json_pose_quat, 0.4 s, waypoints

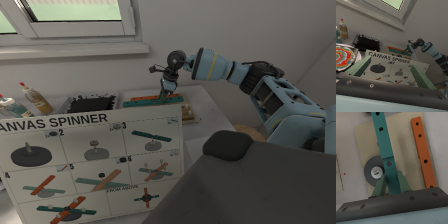R 568 -355 83, 21 30 -93, 82 -57 0, 31. L 432 125 351, 57 -72 -39, -71 -68 21, 110. Base. Head -43 43. Camera 200 -57 431, 53 -51 -68, -69 -73 0
{"right": {"position": [0.568, -0.355, 0.083], "rotation": [0.086, -0.870, -0.457, -0.163], "gripper": 0.031}, "left": {"position": [0.432, 0.125, 0.351], "rotation": [0.293, 0.789, -0.274, 0.466], "gripper": 0.110}, "base": [0.000, 0.000, 0.000], "head": [-0.759, 0.744]}

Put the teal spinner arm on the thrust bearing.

{"right": {"position": [0.521, -0.341, 0.098], "rotation": [0.089, -0.870, -0.457, -0.162], "gripper": 0.000}, "left": {"position": [0.432, 0.126, 0.351]}}
